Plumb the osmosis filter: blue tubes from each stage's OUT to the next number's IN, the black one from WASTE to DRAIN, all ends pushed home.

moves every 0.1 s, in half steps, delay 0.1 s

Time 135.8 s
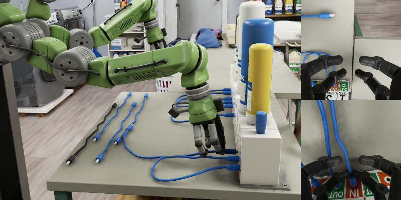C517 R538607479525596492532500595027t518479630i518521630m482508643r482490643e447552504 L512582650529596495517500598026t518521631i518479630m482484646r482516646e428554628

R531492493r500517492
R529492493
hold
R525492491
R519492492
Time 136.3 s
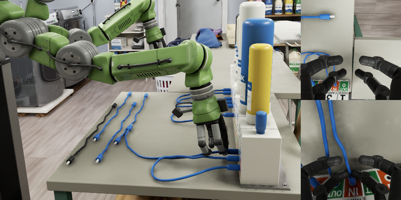C517 R540607479525597492532500595027t518479630i518521630m482507642r482489643e451549504 L511582650529595495518500598026t518521631i518479630m482484646r482516646e428554628

R511492493
R504492496
R500492496
R500494498
hold
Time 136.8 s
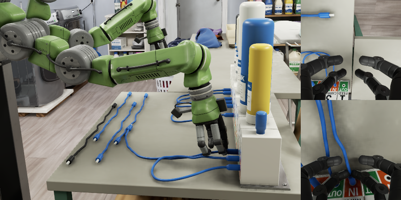C517 R539607479526596492531500595027t518479630i518521630m482507642r482490643e449551504 L512582650529596495517500598026t518521631i518479630m482484646r482516646e428554628

hold
hold
R502494498m500503500r500499499
Rm500516501r500487498
Rm500515500r500488497
Rm500516500r500489499
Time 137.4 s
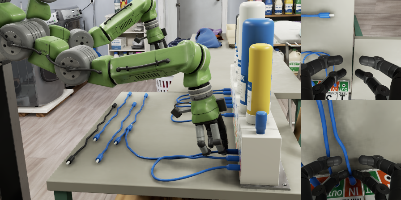C517 R539606479526596492531500595027t518479630i518521630m482511643r482487642e449551504 L512582650529596495517500598026t518521631i518479630m482484646r482516646e428554628

Rm500503502r500499503
Rm500496503r500504504
Rm500493503r500506504
Rm500494502
hold
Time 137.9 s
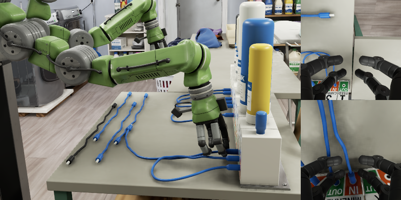C517 R540606479526596492531500595027t518478630i518521630m482520646r482481645e449551504 L512582650529596495517500598026t518521631i518479630m482484646r482516646e428554628

Rr500501501
hold
hold
R492486501500496500500
R484470504500490500500
